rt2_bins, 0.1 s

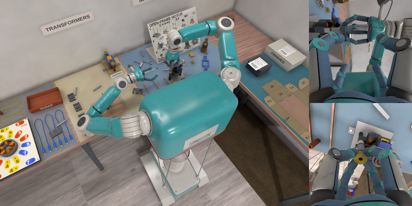R 386 -134 153, 0 1 -100, -41 -91 -1, 18, tips 0 -16 123, 16 0 123, 0 16 122, -16 0 123. L 371 4 204, 8 -100 -1, 70 5 71, 76, tips 0 44 123, 45 0 123, 0 -45 123, -45 0 123. Base. Camera -368 390 1128, 47 -26 -84, -46 -89 1

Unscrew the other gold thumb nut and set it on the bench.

0 127 128 128 127 129 170 248 128 126 129 130 128 130 128 130 130 126 128 130 128 128 128 128 128 128 101 128 128 128 128 128 128 128 128 128 128 128 128 128 128 128
